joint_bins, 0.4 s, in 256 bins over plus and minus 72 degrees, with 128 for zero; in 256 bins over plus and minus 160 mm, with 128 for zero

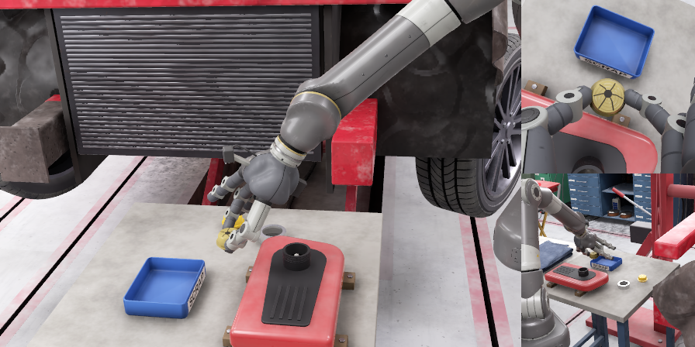R joints -63 22 -24 109 8 19 75, 553 431 135, 47 32 -82, 66 -75 8, 36, tips 0 -31 175, 30 107 171, 0 28 177, -30 104 173. Torso joints 698. Camera -127 1284 761, 53 -74 -43, -83 -56 -5

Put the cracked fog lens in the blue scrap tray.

138 152 134 99 132 133 124 36 128 128 128 128 128 128 128 128 128 128 128 128 128
